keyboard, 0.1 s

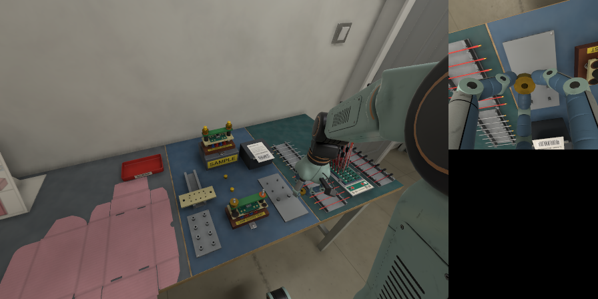R 261 504 361, 0 100 1, -92 0 38, 21, tips 0 -18 147, 18 10 146, -15 10 146. Base. Camera 611, 0 66 75, 100 0 0

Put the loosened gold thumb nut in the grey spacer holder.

> d2 f16 e11 x15
